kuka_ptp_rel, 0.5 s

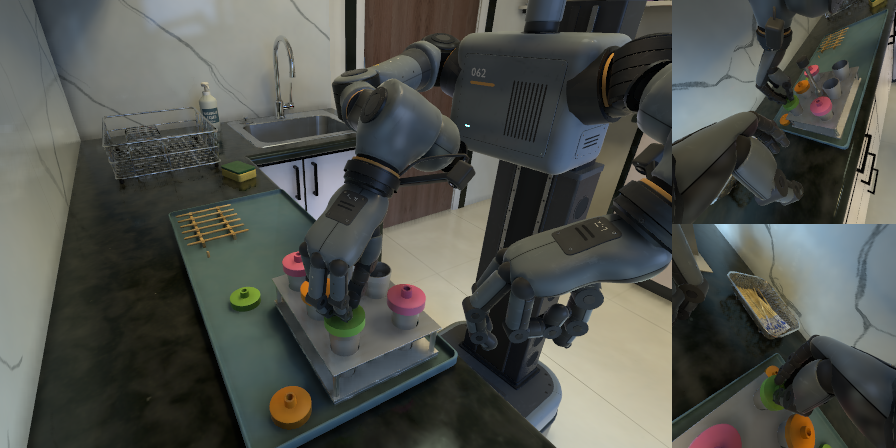R joints 83 10 -69 68 47 -74 62, 647 177 128, 1 -3 -100, 97 26 0, 5, tips 16 35 123, 24 55 124, 6 57 125, -13 42 58. L joints 109 102 -113 114 119 -42 -22, 547 336 156, 0 -1 -100, -76 66 -1, 54, tips 17 -11 124, 27 -82 125, 6 -82 124, -13 -40 67. Torso joints 628. Base. Camera 851 462 428, -49 -73 -48, -82 57 -2

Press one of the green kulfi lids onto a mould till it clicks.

R: PTP_REL {A1 -1.61, A2 -1.13, A3 -1.29, A4 -1.84, A5 -1.22, A6 2.07, A7 0.17}
R: GRIP(0.0)
R: SET_thumb({thumb_x -0.3, thumb_y 1.4, thumb_z -0.3})
L: PTP_REL {A1 -0.30, A2 -0.79, A3 -0.02, A4 -0.93, A5 0.65, A6 0.10, A7 -0.53}
L: GRIP(54.5)
